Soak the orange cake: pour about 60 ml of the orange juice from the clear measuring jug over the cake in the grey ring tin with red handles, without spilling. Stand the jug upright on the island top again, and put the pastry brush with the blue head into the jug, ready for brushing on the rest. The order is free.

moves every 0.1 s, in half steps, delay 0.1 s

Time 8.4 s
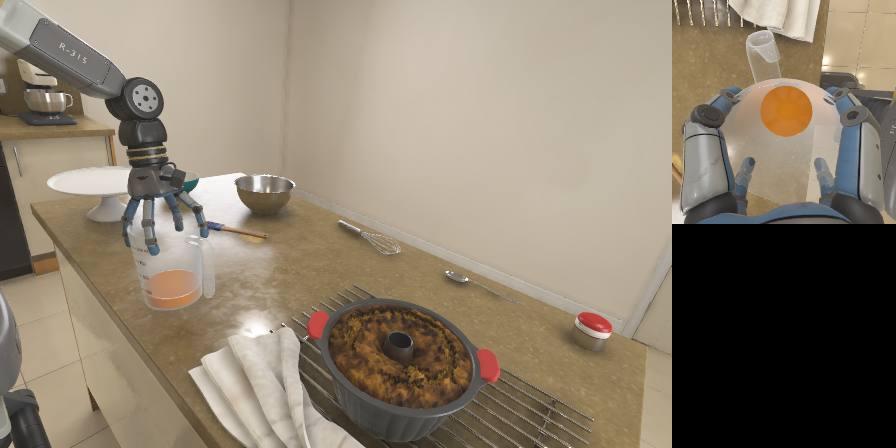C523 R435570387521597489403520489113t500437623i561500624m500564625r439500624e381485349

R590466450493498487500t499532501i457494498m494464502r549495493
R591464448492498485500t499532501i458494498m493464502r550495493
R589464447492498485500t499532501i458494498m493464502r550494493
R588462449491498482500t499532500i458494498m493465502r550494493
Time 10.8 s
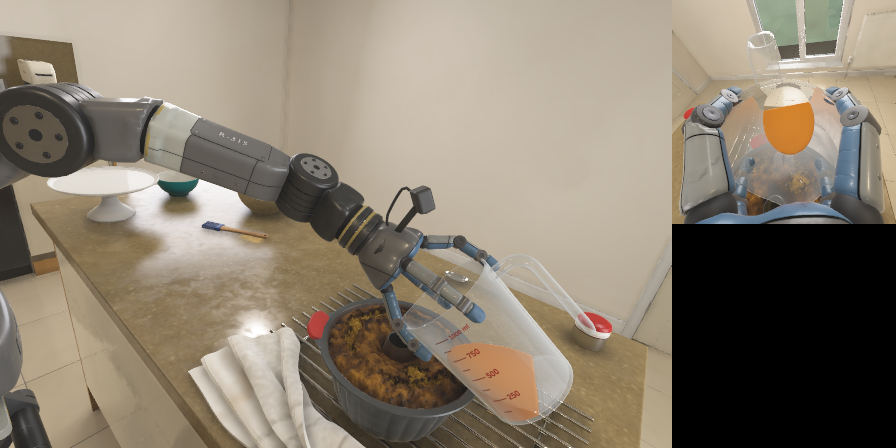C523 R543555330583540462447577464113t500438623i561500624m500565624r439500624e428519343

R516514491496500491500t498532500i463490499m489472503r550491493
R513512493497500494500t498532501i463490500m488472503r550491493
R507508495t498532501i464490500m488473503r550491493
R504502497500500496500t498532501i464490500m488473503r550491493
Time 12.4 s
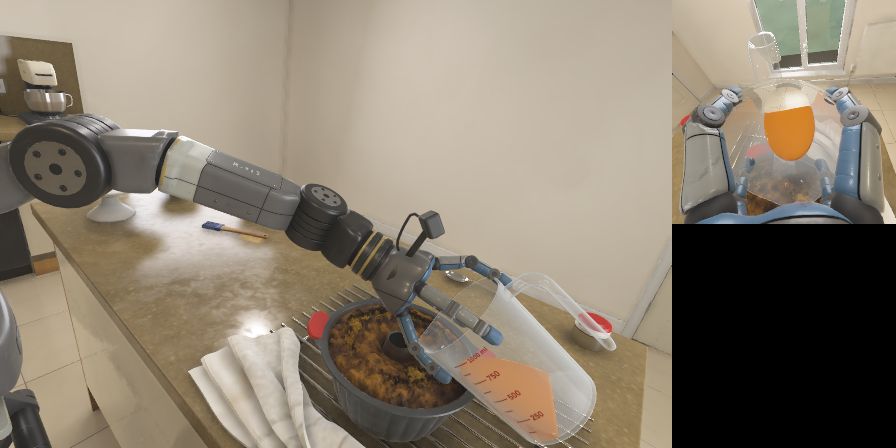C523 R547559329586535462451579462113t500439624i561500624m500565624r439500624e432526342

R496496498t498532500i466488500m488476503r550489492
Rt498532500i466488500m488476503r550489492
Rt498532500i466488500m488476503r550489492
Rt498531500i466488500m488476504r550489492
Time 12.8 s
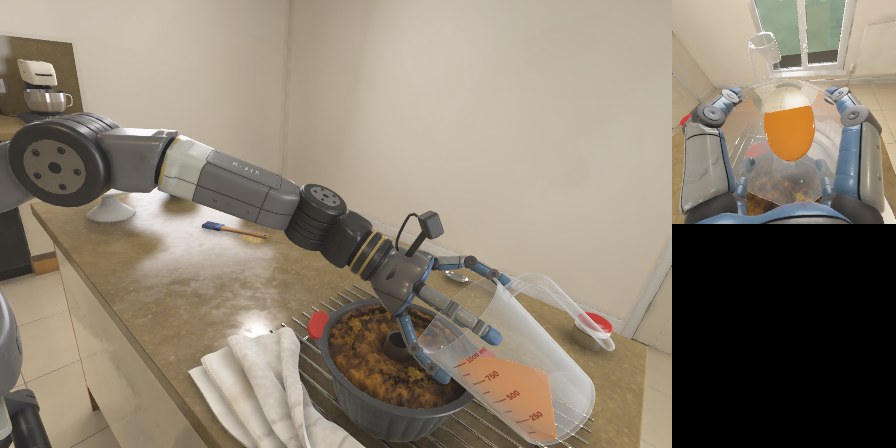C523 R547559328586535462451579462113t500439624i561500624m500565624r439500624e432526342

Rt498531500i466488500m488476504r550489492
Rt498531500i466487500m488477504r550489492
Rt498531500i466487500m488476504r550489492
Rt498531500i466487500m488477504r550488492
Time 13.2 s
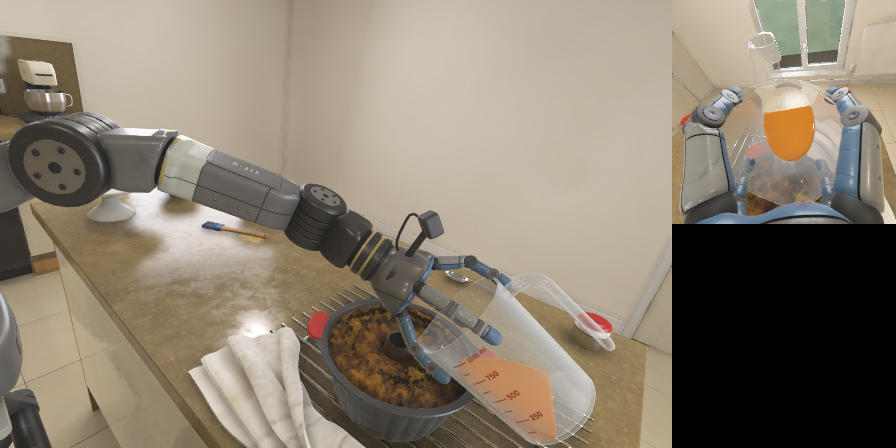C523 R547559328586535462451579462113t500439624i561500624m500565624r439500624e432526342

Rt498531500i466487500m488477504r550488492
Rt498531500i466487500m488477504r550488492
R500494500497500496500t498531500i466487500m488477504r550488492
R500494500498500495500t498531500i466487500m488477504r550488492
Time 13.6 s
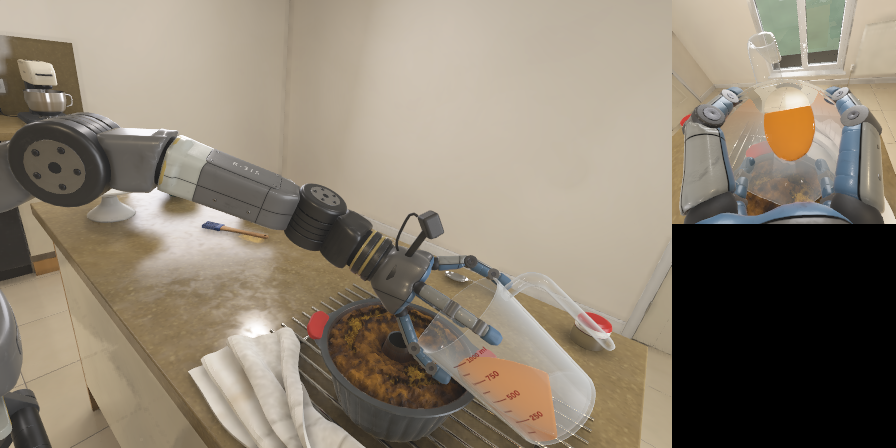C523 R547559328586534462451579462113t500439624i561500624m500566624r439500624e432526342

R500494500497500494500t498531500i466487500m488477504r550488492
R498496499498500492500t498531500i466486500m488477504r550488492
R497498501496500491500t498531500i466486500m488478504r551488492
R497496501496498491500t498531500i466486500m488478504r550488492
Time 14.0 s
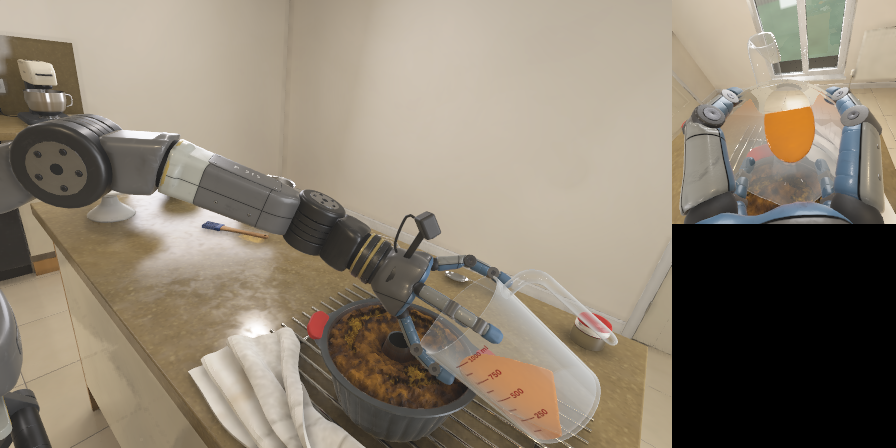C523 R548559329587530461455580461113t500439624i561500624m500566624r439500624e432527342

R497496501497498494500t498531500i466486500m488478504r550488492
R497496501498500495500t498531500i466486500m488478504r550487492
R496498500498500495500t498531500i466486500m488478504r551487492
R496498500497500494500t498531500i466486500m488478504r551488492
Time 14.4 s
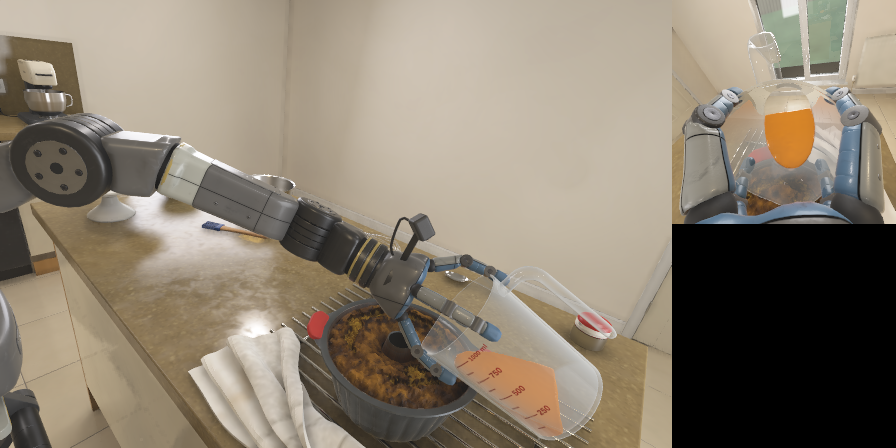C523 R548559329588526461458581459113t500439624i561500624m500566624r439500624e432526343

R496496500t498531500i466486500m488478504r550488492
R496498500498500495500t498531500i466486500m488478504r550488492
R496498500498500495500t498531500i466486500m488478504r550488492
R496498500498500495500t498531500i466486500m488478504r551488492
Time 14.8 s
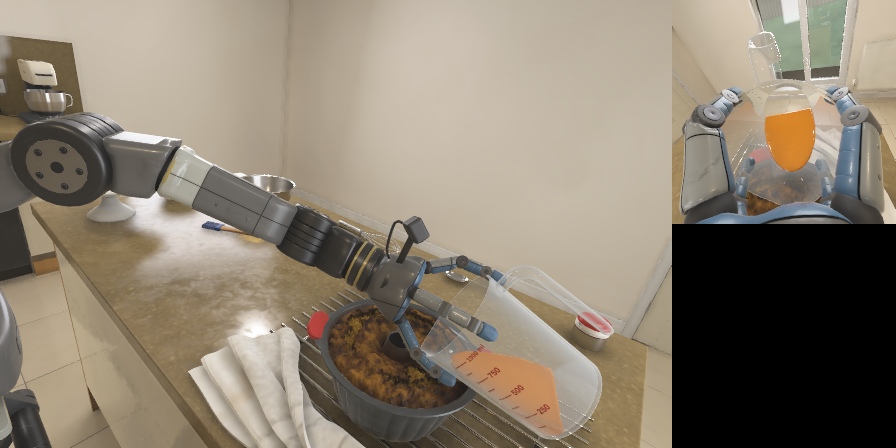C523 R547559329589522461461582458113t500439624i561500624m500566624r439500624e432526343

R496498500497500496500t498531500i466486500m488478504r551488492
R496498500497502496500t498531500i466486500m488478504r550488492
Rt498531500i466486500m488478504r550487492
R498496499499500497500t498531500i466486500m488478504r550488492
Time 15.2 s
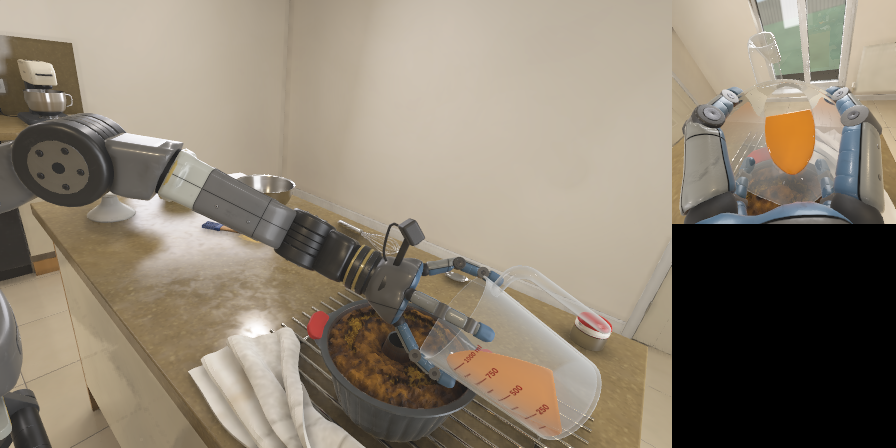C523 R547560329589520460462582457113t500439624i561500624m500566624r439500624e432526343

Rt498531500i466486500m488478504r550488492
R498498499499500497500t498531500i466486500m488478504r550488492
Rt498531500i466486500m488478504r550488492
R498498499499500497500t498531500i466486500m488478504r550488492
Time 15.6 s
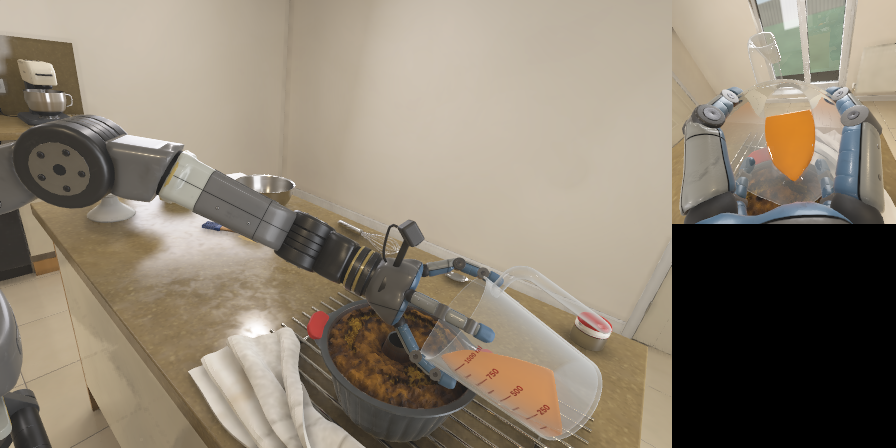C523 R547560329590519460463582457113t500439624i561500624m500566624r439500624e432527343

R498498499t498531500i466486500m488478504r550488492
R498498499499500497500t498531500i466486500m488478504r550488492
Rt498531500i466486500m488478504r550488492
R497496501499500497500t498531500i466486500m488478504r550488492
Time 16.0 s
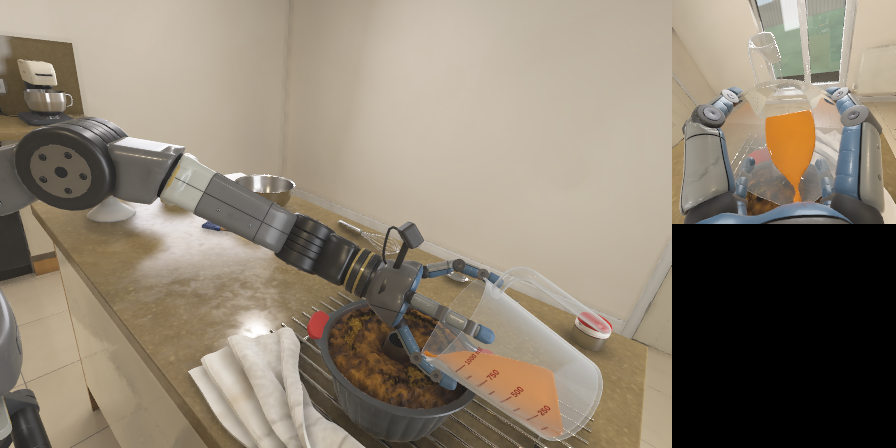C523 R547560329590518460464583457113t500439624i561500624m500566624r439500624e432527343

Rt498531500i466486500m488478504r550488492
R498496499t498531500i466486500m488478504r551488492
R498496499499500497500t498531500i466486500m488478504r550488492
R498496499497500496500t498531500i466486500m488478504r550488492
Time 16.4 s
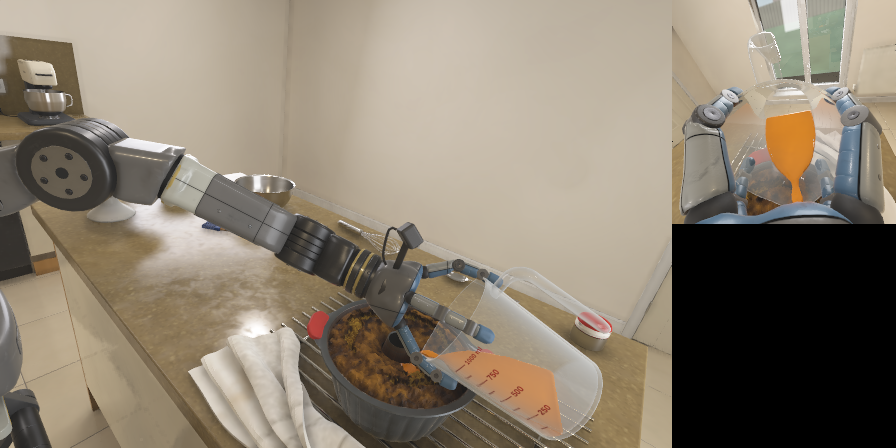C523 R547561329590518460464583457113t500439624i561500624m500566624r439500624e432528343

Rt498531500i466486500m488478504r550488492
R497494501t498531500i466486500m488478504r550488492
R499494502t498531500i466486500m488478504r550488492
R500494500499500497500t498531500i466486500m488478504r550488492
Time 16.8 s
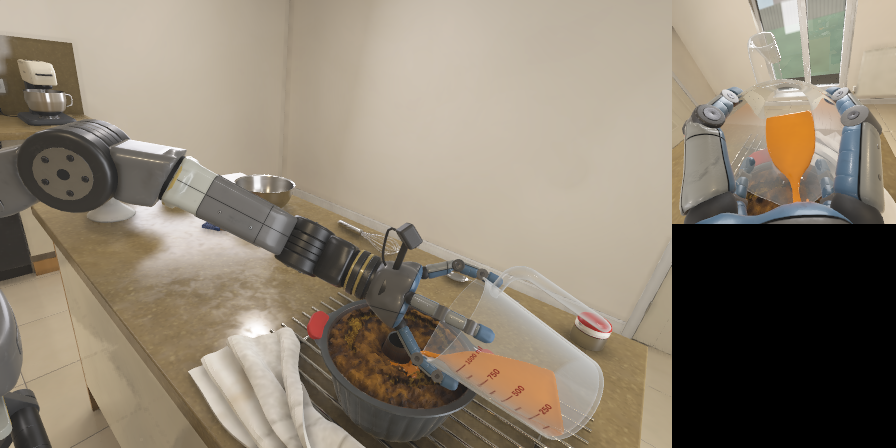C523 R547560330590517460465583456113t500439624i561500624m500566624r439500624e432528343

Rt498531500i466486500m488478504r550488492
R498494499499500497500t498531500i466486500m488478504r550488492
Rt498531500i466486500m488478504r550488492
R497496501499500497500t498531500i466486500m488478504r550488492
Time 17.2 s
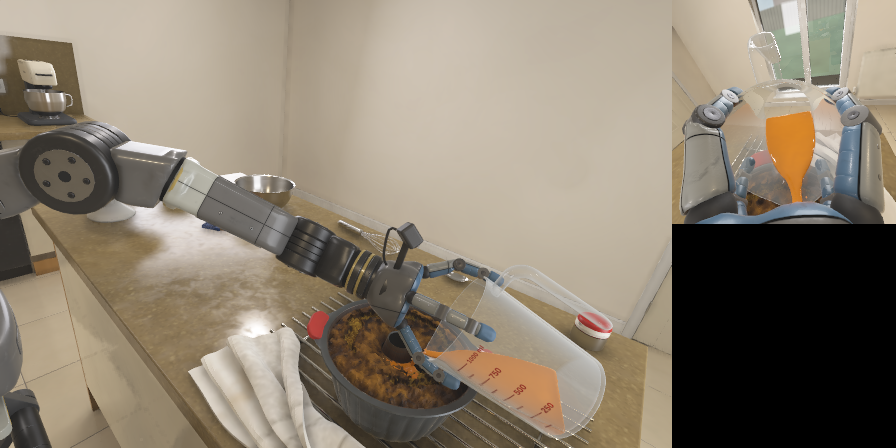C523 R548560330590516460466583456113t500439624i561500624m500566624r439500624e432529344

Rt498531500i466486500m488478504r550488492
R497496501499500497500t498531500i466486500m488478504r551488492
Rt498531500i466486500m488478504r550488492
R498496499t498531500i466486500m488478504r550488492
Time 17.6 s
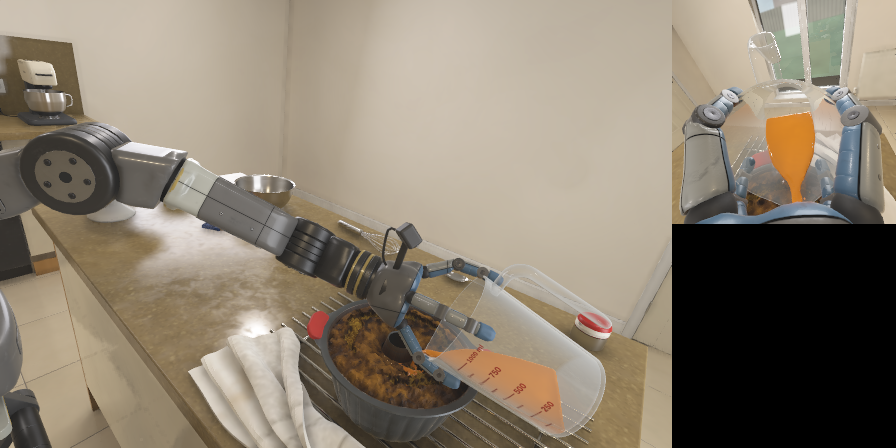C523 R548560330590515460466583455113t500439624i561500624m500566624r439500624e432529344

R500494500499500497500t498531500i466486500m488478504r550488492
Rt498531500i466486500m488478504r550488492
Rt498531500i466486500m488478504r551488492
R498496499499500497500t498531500i466486500m488478504r550488492
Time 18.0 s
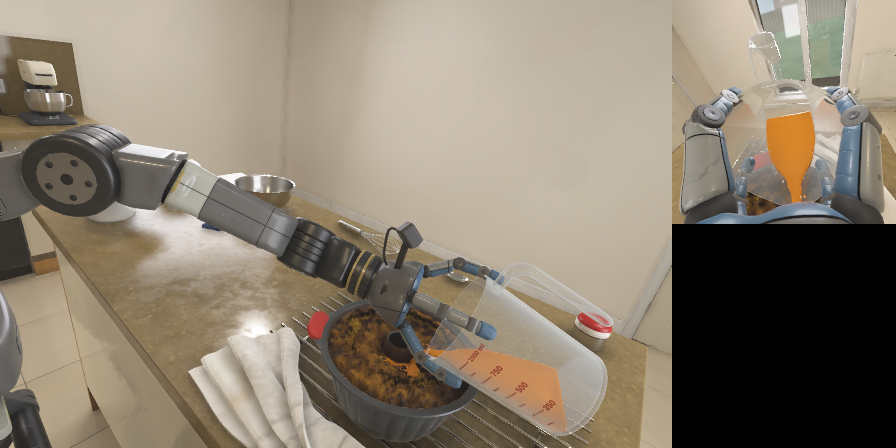C523 R548560330590514460467583455113t500439624i561500624m500566624r439500624e433529344

Rt498531500i466486500m488478504r550488492
Rt498531500i466486500m488478504r550488492
R497494501499500497500t498531500i466486500m488478504r550488492
Rt498531500i466486500m488478504r550488492
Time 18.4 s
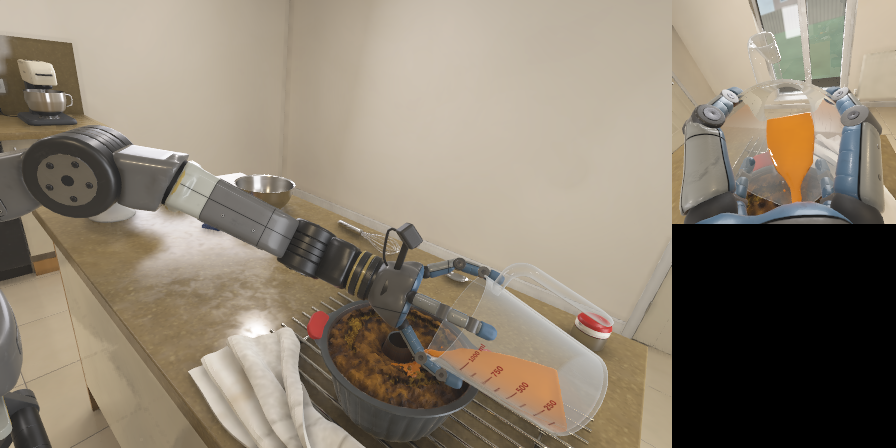C523 R548560330590514460467583455113t500439624i561500624m500566624r439500624e433530344

Rt498531500i466486500m488478504r551488492
R498496499499500497500t498531500i466486500m488478504r551488492
Rt498531500i466486500m488478504r550488492
Rt498531500i466486500m488478504r550487492
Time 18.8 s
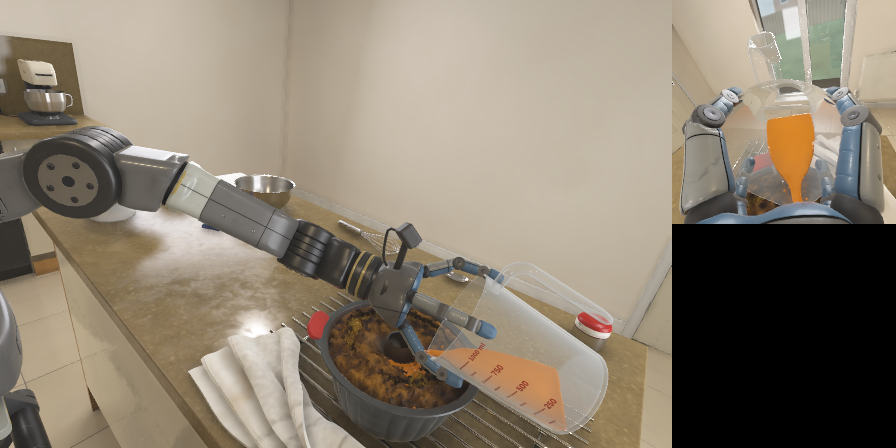C523 R548560330591513460468583455113t500439624i561500624m500566624r439500624e433530344

R498494499499500497500t498531500i466486500m488478504r550488492
R499494502t498531500i466486500m488478504r551488492
Rt498531500i466486500m488478504r551488492
R497496501499500497500t498531500i466486500m488478504r550488492
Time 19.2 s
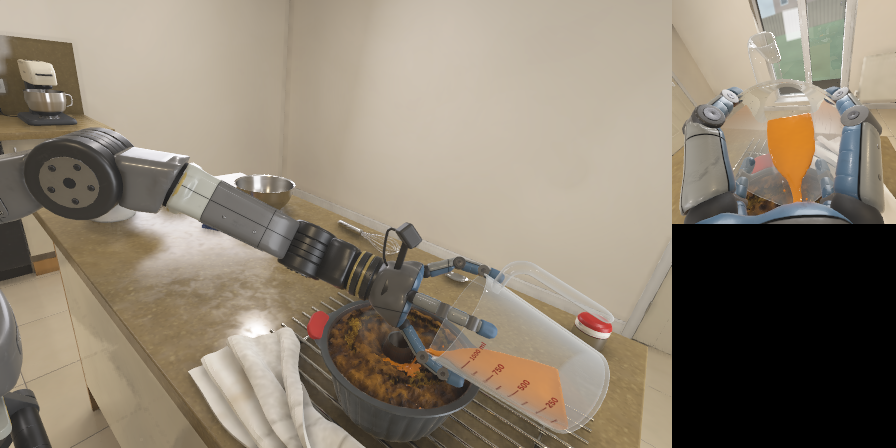C523 R549560330591512460469584455113t500439624i561500624m500566624r439500624e433530344

R498496499t498531500i466486500m488478504r550487492
Rt498531500i466486500m488478504r550488492
R498496499499500497500t498531500i466486500m488478504r551488492
Rt498531500i466486500m488478504r551488492
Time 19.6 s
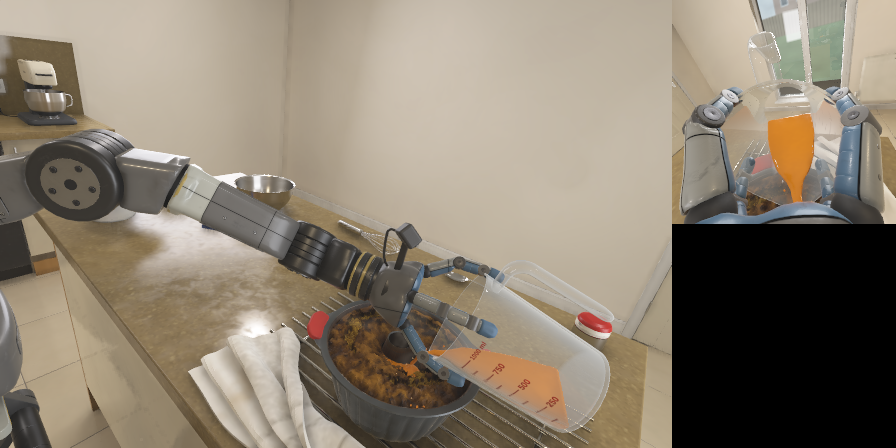C523 R549560330591511460469584455113t500439624i561500624m500566624r439500624e433531344

R499496502t498531500i466486500m488478504r550488492
R499494502498500499500t498531500i466486500m488478504r550487492
Rt498531500i466486500m488478504r550488492
R498496499499500497500t498531500i466486500m488478504r551488492
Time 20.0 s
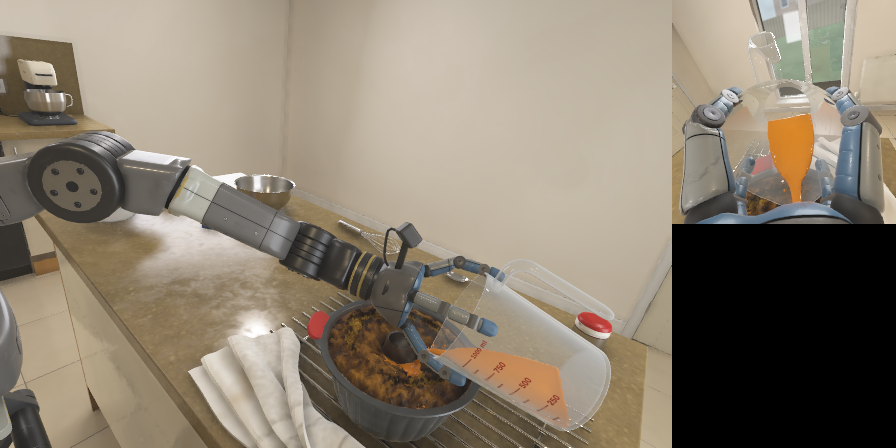C523 R549560331591511460469583454113t500439624i561500624m500566624r439500624e433531344

Rt498531500i466486500m488478504r551488492
R497496501499500497500t498531500i466486500m488478504r550488492
Rt498531500i466486500m487478504r550487492
Rt498531500i466486500m487478504r550488492
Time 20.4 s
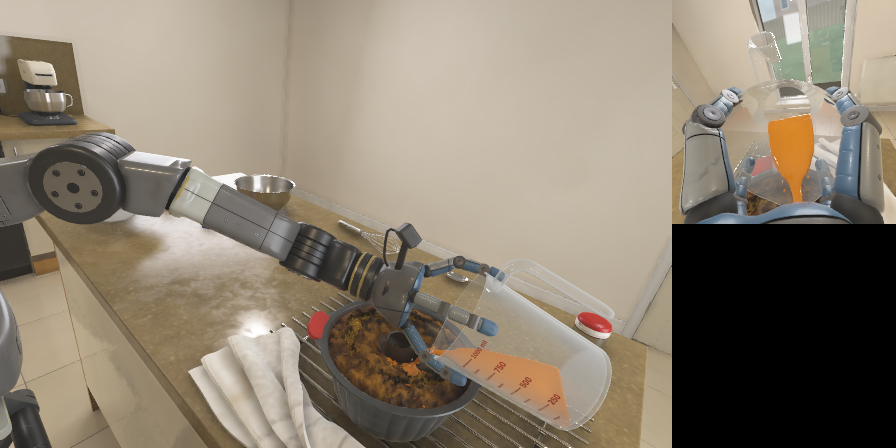C523 R549560331591510460470584454113t500439624i561500624m500566624r439500624e433532344

R498496499t498531501i466486500m487478504r551488492
R501496498t498531501i466486500m487478504r551488492
R502496496501500503500t498531500i466486500m487478504r550487492
R502498496502500508500t498531500i467486500m487478504r550487492
